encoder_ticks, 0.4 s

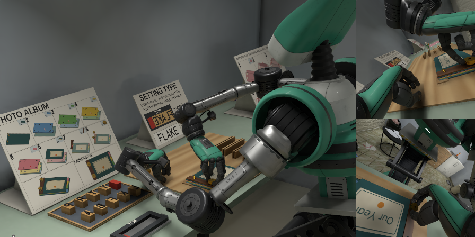R joints 95 14 -97 83 123 -88 -102, 385 35 818, -1 0 -100, -98 21 1, 16, tips 14 32 124, 24 62 125, 5 64 125, -9 41 58, -21 40 52. L joints 43 31 -29 82 101 -68 -60, 540 71 805, -4 -51 -86, -25 84 -48, 13, tips 15 -33 123, 21 -61 126, 4 -61 125, -12 -61 122, -28 -64 109. Torso joints 189. Base. Camera -424 1378 1522, 55 -78 -31, -82 -57 0
3132,2211,939,2994,3444,1050,885,16,14,32,124,24,62,125,5,64,125,-9,41,58,-21,40,52,2535,2397,1715,2982,3195,1270,1365,13,15,-33,123,21,-61,126,4,-61,125,-12,-61,122,-28,-64,109,189,0,0,2048

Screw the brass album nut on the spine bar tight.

3122,2261,951,3039,3442,1124,989,1,18,51,117,22,52,122,5,52,120,-10,42,56,-22,42,51,2532,2393,1713,2971,3193,1271,1356,29,12,-17,126,21,-61,126,4,-61,126,-12,-61,122,-28,-64,109,189,0,0,2048
